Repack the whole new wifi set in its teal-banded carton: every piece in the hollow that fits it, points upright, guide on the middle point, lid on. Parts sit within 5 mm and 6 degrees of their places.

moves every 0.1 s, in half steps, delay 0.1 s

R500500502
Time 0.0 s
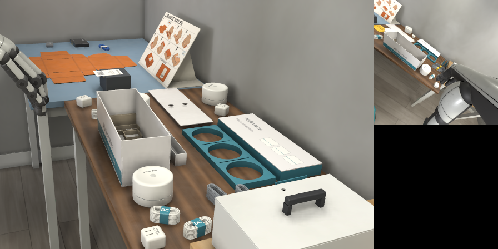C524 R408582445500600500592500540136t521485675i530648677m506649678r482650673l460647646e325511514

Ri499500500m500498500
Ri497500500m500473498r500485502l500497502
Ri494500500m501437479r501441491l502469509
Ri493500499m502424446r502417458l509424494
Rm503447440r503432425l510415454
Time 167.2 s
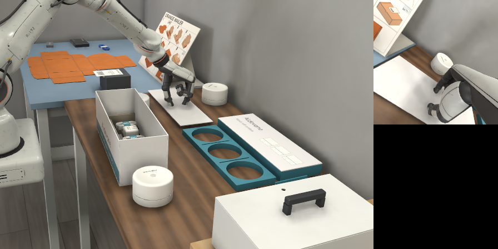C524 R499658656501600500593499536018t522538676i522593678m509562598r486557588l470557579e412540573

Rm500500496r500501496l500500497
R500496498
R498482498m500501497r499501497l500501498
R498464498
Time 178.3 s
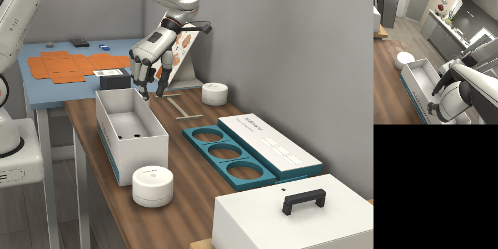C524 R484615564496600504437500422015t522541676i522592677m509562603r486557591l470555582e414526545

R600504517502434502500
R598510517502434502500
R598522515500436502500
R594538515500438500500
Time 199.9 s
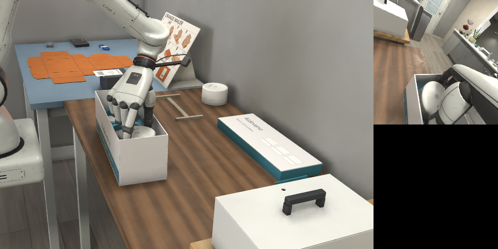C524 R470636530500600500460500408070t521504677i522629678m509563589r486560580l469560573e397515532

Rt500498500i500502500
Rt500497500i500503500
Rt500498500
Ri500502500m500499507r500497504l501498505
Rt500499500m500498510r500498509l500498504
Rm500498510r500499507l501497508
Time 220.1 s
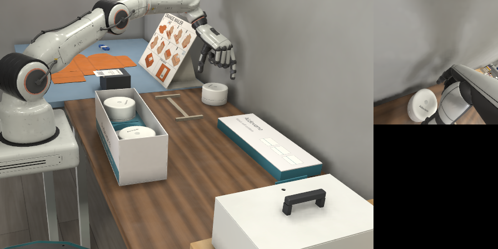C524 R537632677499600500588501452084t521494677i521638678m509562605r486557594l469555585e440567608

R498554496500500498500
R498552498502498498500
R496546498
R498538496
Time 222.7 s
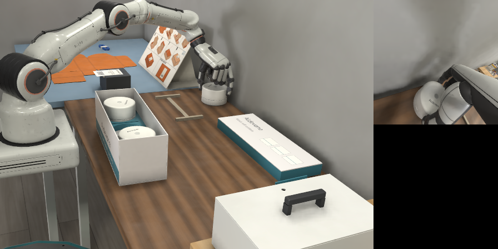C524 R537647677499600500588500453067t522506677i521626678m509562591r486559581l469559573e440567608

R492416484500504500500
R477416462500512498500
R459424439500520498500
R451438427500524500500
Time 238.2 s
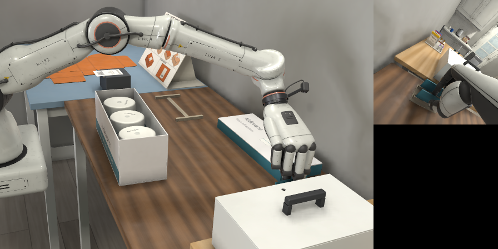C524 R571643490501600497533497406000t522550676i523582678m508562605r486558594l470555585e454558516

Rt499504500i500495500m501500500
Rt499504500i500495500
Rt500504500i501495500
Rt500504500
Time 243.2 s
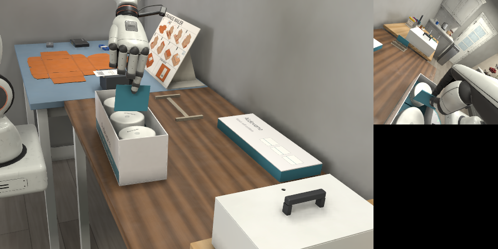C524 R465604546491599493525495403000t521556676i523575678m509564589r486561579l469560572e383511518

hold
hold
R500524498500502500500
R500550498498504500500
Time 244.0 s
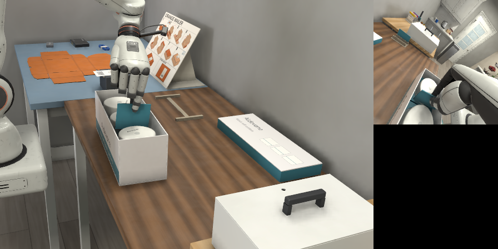C524 R466621546491599491523494403000t521556676i523575678m509564589r486561579l469560572e389512523

R498522498
R500514496
R500508496
R500506496
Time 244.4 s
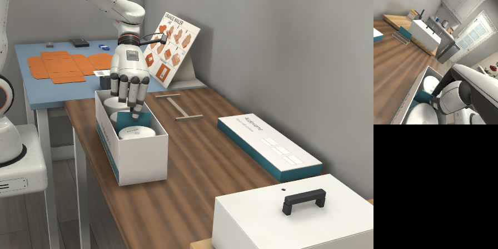C524 R466625545491599492523494403000t521556676i523575678m509564589r486561579l469560572e390513524

R500504496
R500504496
R500502496
hold
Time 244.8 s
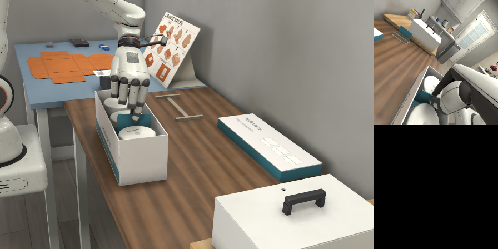C524 R466626545491599492523494403000t521556676i523575678m509564589r486561579l469560572e390513524

hold
hold
R498500500
hold
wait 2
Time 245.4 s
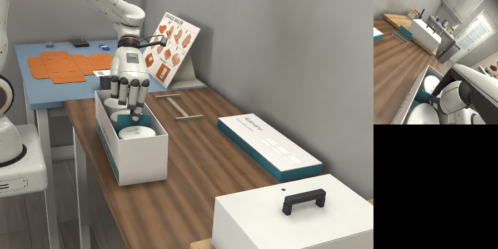C524 R466626545491599492523494403000t521556676i523575678m509564589r486561579l469560572e390513524

R502498500
R504500502500500498500
hold
R500502500502500496500
R496504498504500492500
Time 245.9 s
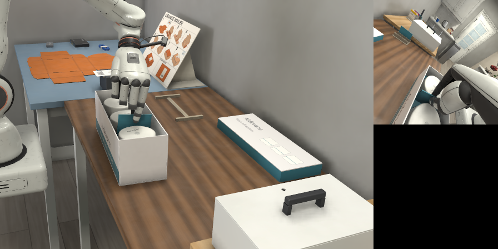C524 R467626546492599492523494403000t521556676i523575678m509564589r486561579l469560572e390513524

R492504496504500490500t502513496
R488506494504500490500
R488504496504500490500t502510497i502489496
R492502496t501503499i501496499
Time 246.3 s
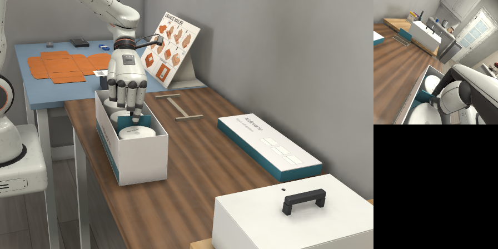C524 R465628545499600495523495403000t521556676i523575678m509564589r486561579l469560572e386512521

R498500498t500499500i500501500
R500500498500500500500t500499500i500501500
Rt500499500i500502500
Rt500498500i500502500
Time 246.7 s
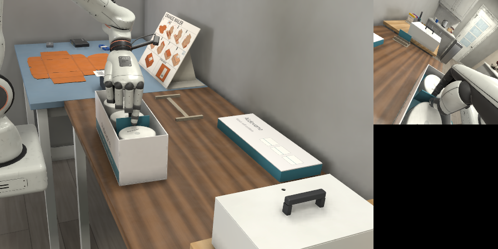C524 R465628545501600495523495403000t521554676i523577678m509564589r486561579l469560572e386512521

Rt500495500i499506500m500499502r500499502l500499502
Rt500493500i499506500m500501505r500500505
Rt500493500i499505500m500499507r500497508l501497507
Rt500494500m499498511r500499504l501498504
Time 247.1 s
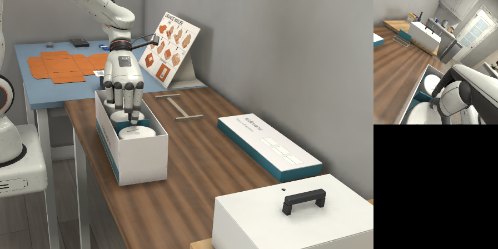C524 R465628545501600495523495403003t521549676i523582678m509564593r486561583l469559574e386512521

Rr500496506l501498507
Rm500500503r500498507l501499506
Rm500500503l501499506
Rt501500501m500500503
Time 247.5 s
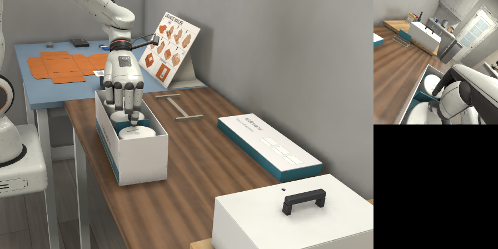C524 R465628545501600495523495403007t521545676i523584678m509562602r486557592l470556583e386512521

hold
R500496500m500500502
R500482498t501501501m500500501
R504462496t500502500
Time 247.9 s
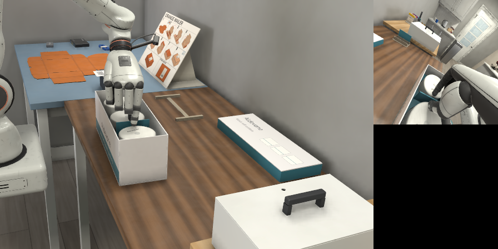C524 R465627545501600495523495403006t522545677i523584678m509562605r486557593l470555585e385511520

R516444488t500503500
R534440478500498500500t499500499i499502500
R560462463
R581492451500498500500
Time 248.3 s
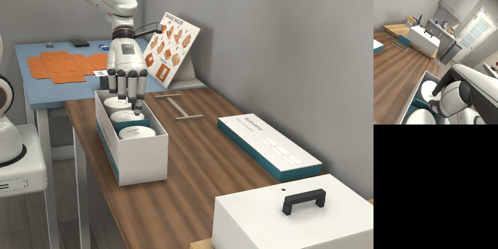C524 R470616542501600496523496403005t521547677i522585678m509562606r486557593l470555585e384511518

R593508445i500501500
R595508443498498498500
R595508443498496498500
R593508443
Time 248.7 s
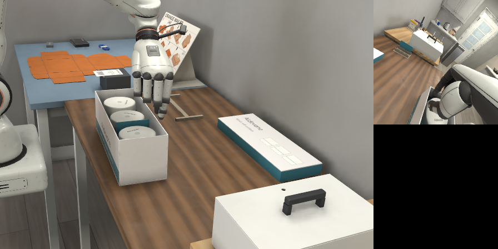C524 R490617530500600496525496403006t521546676i522585678m509562606r486557593l470555585e394513521

R593508443500498496500
R591508445500498496500
R591508445
R593508443498496496500
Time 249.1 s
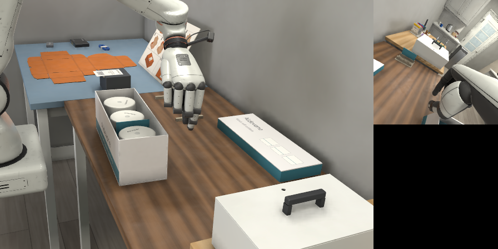C524 R510619518500600496527497404006t521546676i522585678m509562606r486557593l470555585e408517521

R593508445
R593506445
R593508445500498498500
R591508445500496498500
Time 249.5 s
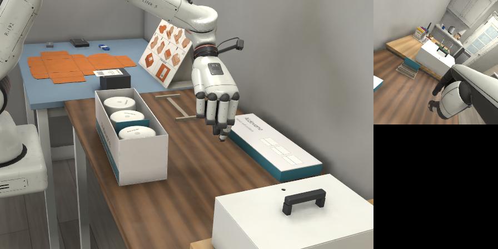C524 R531621506500600496528496404006t521546676i522585678m509562606r486557593l470555585e423525520

R591508445
R591506445498498496500
R593508445500496496500
R593508447
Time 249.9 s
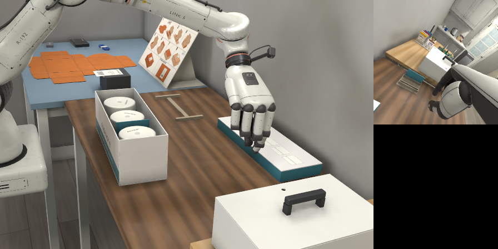C524 R550622494499600496530497405006t521546676i522585678m509562606r486557593l470555585e438536517

R585508449500498496500
R581506453498498496500
R568506461498498496500
R556504467
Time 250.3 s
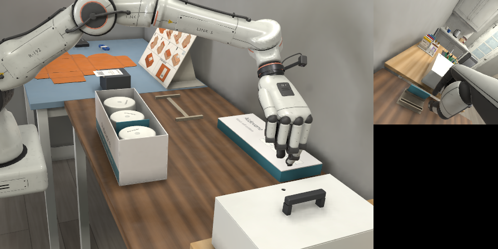C524 R569624483500600496532497405006t521546676i522585678m509562606r486557593l470555585e452554513

R536504478500498496500
R520500488
R508498496
R502498500
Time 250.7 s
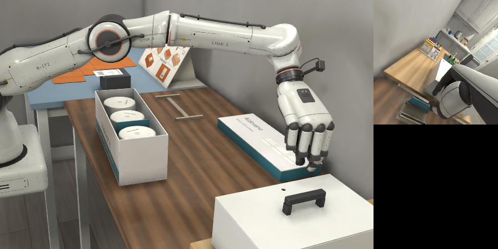C524 R576625479500600497533497406006t521546676i522585678m509562606r486557593l470555585e456563511

hold
hold
hold
hold
hold
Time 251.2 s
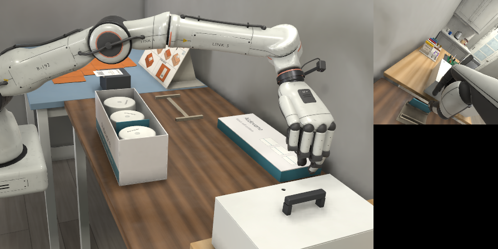C524 R576625479501600496533496406006t521546676i522585678m509562606r486557593l470555585e456562511

R498496502
R496496502
R496498502
hold
hold
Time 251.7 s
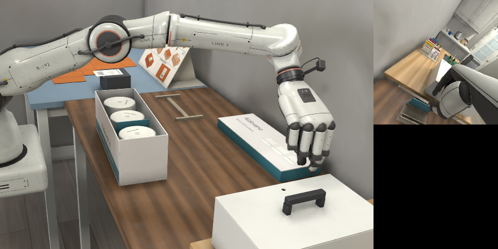C524 R576625479501600496533496406006t521546676i522585678m509562606r486557594l470555585e456562512

R496520502
R496540502
R498556502500498500500
R498556502
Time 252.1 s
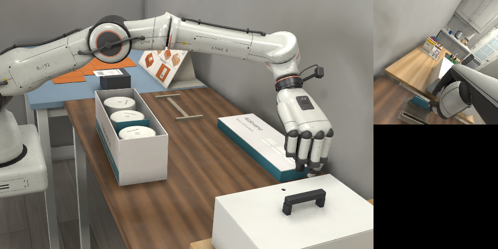C524 R576632480501600496533496406006t521546676i522585678m509562606r486557594l470555585e456562512

R496550502
R498538502
R498528500
R498522500
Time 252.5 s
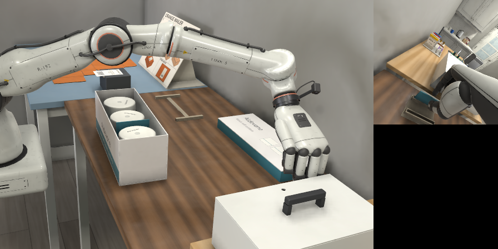C524 R576642480501600496534496406006t521546676i522585678m509562606r486557593l470555585e457564512

R496510500
hold
R498496500
Rt500502500i500498500
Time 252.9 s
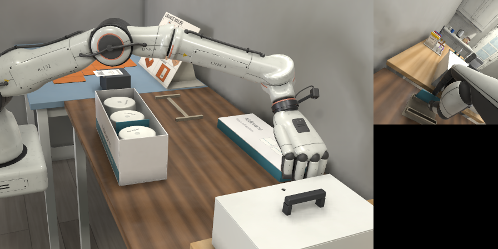C524 R576643480501600496534496406006t521546676i522585678m509562606r486557593l470555585e457564512

Rt500504500i500496500
Rt500504500i500496500
Rt500504500i500495500
Rt500504500i500495500
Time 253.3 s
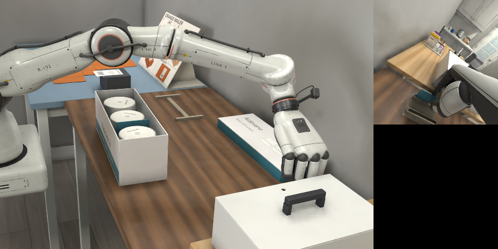C524 R576643480501600496534496406000t521551676i523581678m509562606r486557593l470555585e457564512

Ri501495500
Rt500504500i501495500
Rt500504500i501496500
Rt500499500i500499500
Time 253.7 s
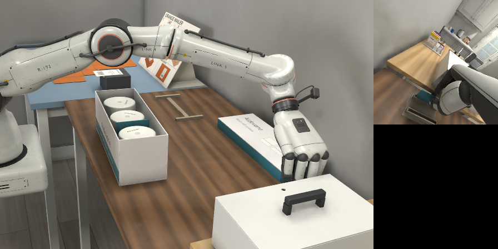C524 R576643480501600496534496406000t521554677i524576679m509562606r486557593l470555585e457564512

Rt501504498i501494497m500500499r500500499l500500499
Rt501510496i502489495m500499495r500500496l501500496
Rt501515495i502486495
Rm500500495r500500496l501501496
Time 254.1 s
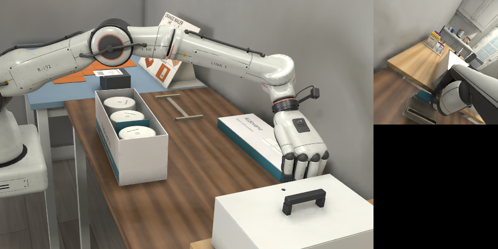C524 R576643480501600496534496406000t522555676i524574678m509561601r486557590l470555581e457564512

Rm500500495r500500496l501501496
Rr500500496
Rm500500496r500501496l500501497
Rm500500496r500501496l500501497
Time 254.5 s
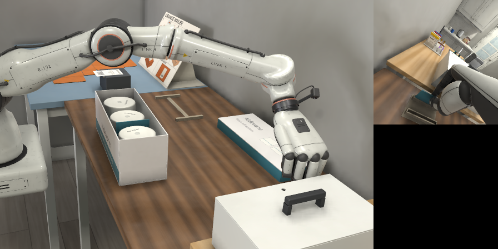C524 R576643480501600496534496406000t521555676i524574678m509562596r486557585l470557577e457564512

R498494500
R498480500m500500496r499501497l500501497
R496460502
R494436504m500501497r499502498l500501498
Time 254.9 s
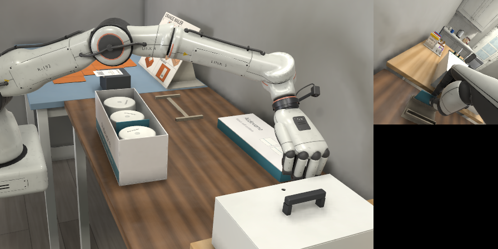C524 R576640480501600496534496406000t521555676i524574678m509562591r486558581l469558574e456563512

R486422510
R464422528m500502498r500502498l500501499
R441434545500502502500
R429444555
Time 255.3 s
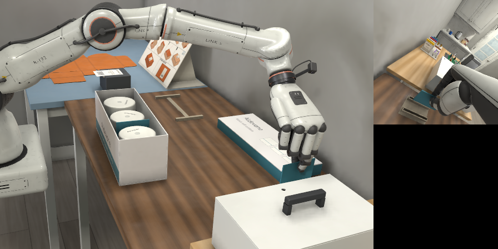C524 R569624485501600497533496406000t521555676i524574678m509564589r486560580l469559572e449550514

R423448559498502504500
R419452559
R419456561500502504500
R421462561500502506500
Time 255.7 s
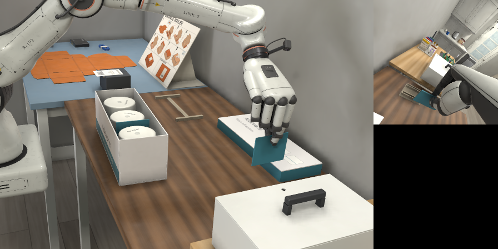C524 R553614498501600496532496405000t521555676i524574678m509564589r486560579l469559572e435534519

R421466561500502506500
R417468565500502504500
R415472565500504504500
R415478565500504506500
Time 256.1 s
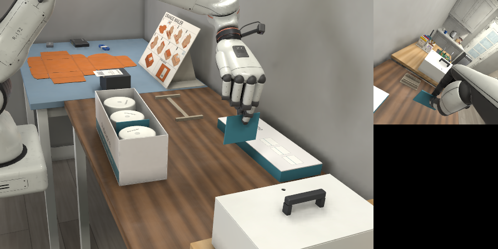C524 R535607512499600495531495405000t521555676i524574678m509564589r486560579l469559572e422524522

R415482565
R415488565500502506500
R415492565
R417496565500502506500
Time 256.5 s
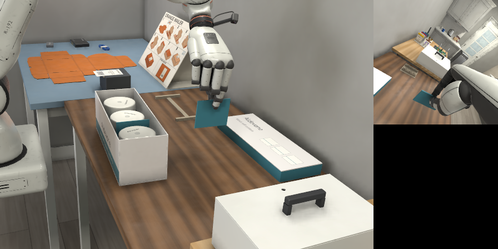C524 R517604527498600494529495405000t521555676i524574678m509564589r486560579l469559572e410519525

R415498565
R415500565500502504500
R413500567500504504500
R413500567500504506500
